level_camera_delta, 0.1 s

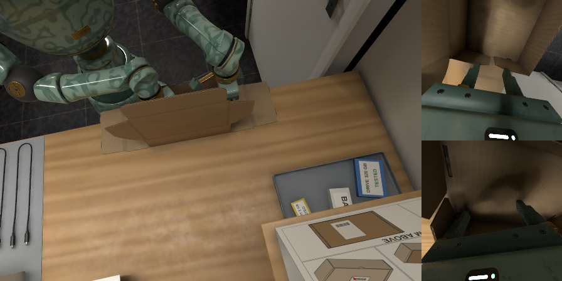R -177 760 324, 19 94 -27, 81 0 59, 103. L 6 693 381, 1 100 0, -19 0 98, 51. Base. Camera 1578, -6 94 33, 100 6 0

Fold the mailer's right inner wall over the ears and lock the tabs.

R500507500500500502501 L490509499501500501502 B500500500
